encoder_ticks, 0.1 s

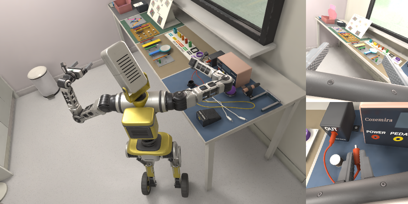R joints 81 64 -84 106 -144 83 86, 546 -405 100, 58 -49 -65, -64 -76 0, 13. L joints 8 56 74 131 -86 89 8, 301 413 388, 97 -23 -7, -23 -97 2, 110. Torso joints 422. Base. Camera -752 -317 1153, 66 21 -73, 11 -98 -18
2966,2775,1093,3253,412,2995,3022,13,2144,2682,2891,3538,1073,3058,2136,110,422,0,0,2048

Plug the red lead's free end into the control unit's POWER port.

2954,2763,1097,3206,402,3041,3072,0,2144,2681,2891,3537,1073,3058,2135,110,422,0,0,2048
